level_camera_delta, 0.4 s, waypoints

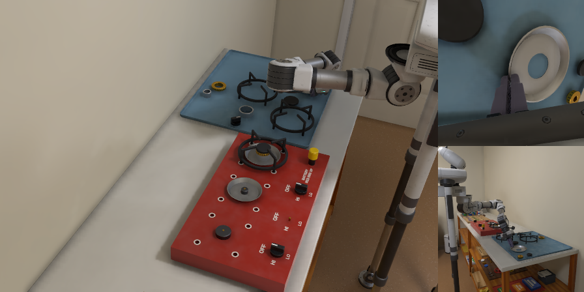R 418 1141 1799, -7 89 45, -13 -45 88, 3. Base. Camera 1164, 2 62 78, 100 -4 0

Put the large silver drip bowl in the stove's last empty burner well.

R500470500500499500497 B500500500
